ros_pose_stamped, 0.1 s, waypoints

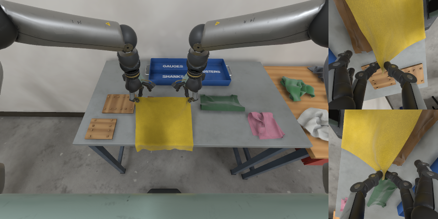R 573 -123 141, 0 -1 -100, 90 44 -1, 0, tips 0 -10 146, 23 78 145, 0 8 148, -23 85 142. L 574 127 139, 0 0 -100, -91 42 0, 0, tips 0 10 145, 23 -77 145, 0 -6 148, -23 -78 145. Base. Head 0 54. Camera 129 0 669, 58 0 -82, 0 -100 0
right_pose: {position: {x: 0.5733, y: -0.1228, z: 0.1410}, orientation: {x: -0.531, y: -0.847, z: 0.004, w: 0.000}}
right_gripper: {position: 0.0000}
right_thumb: {thumb_x: 0.0000, thumb_y: -0.0099, thumb_z: 0.1460}
right_index: {index_x: 0.0230, index_y: 0.0777, index_z: 0.1449}
right_middle: {middle_x: 0.0000, middle_y: 0.0075, middle_z: 0.1484}
right_ring: {ring_x: -0.0230, ring_y: 0.0848, ring_z: 0.1425}
left_pose: {position: {x: 0.5740, y: 0.1272, z: 0.1389}, orientation: {x: 0.538, y: -0.843, z: 0.001, w: 0.001}}
left_gripper: {position: 0.0000}
left_thumb: {thumb_x: 0.0000, thumb_y: 0.0099, thumb_z: 0.1452}
left_index: {index_x: 0.0230, index_y: -0.0772, index_z: 0.1452}
left_middle: {middle_x: 0.0000, middle_y: -0.0057, middle_z: 0.1480}
left_ring: {ring_x: -0.0230, ring_y: -0.0779, ring_z: 0.1450}
base: {forward: 0.0000, left: 0.0000, turn_left: 0.000}
head: {pan: -0.001, tilt: 0.949}

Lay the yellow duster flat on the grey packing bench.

right_pose: {position: {x: 0.6062, y: -0.1229, z: 0.1221}, orientation: {x: -0.532, y: -0.847, z: 0.005, w: 0.006}}
right_thumb: {thumb_x: 0.0000, thumb_y: 0.0079, thumb_z: 0.1364}
right_index: {index_x: 0.0230, index_y: 0.0778, index_z: 0.1449}
right_middle: {middle_x: 0.0000, middle_y: -0.0203, middle_z: 0.1325}
left_pose: {position: {x: 0.6069, y: 0.1285, z: 0.1197}, orientation: {x: 0.538, y: -0.843, z: 0.001, w: 0.002}}
left_thumb: {thumb_x: 0.0000, thumb_y: -0.0071, thumb_z: 0.1368}
left_index: {index_x: 0.0230, index_y: -0.0783, index_z: 0.1452}
left_middle: {middle_x: 0.0000, middle_y: 0.0213, middle_z: 0.1326}
left_ring: {ring_x: -0.0230, ring_y: -0.0782, ring_z: 0.1453}
base: {forward: 0.0000, left: 0.0002, turn_left: 0.000}
head: {pan: -0.003, tilt: 0.949}
